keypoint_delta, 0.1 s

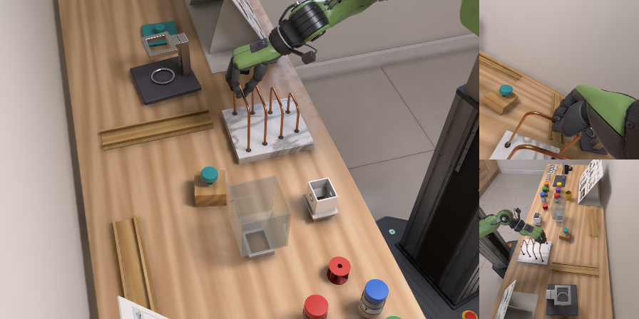R 2 909 997, -22 97 -7, -97 -22 -8, 0, tips 16 40 125, 23 52 125, 6 53 126, -10 41 61. Base. Camera 1067, 0 76 66, 100 0 0

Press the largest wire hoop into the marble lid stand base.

R501496500499499500499499500t500505499i499498499m500497499r500500501 B500500500
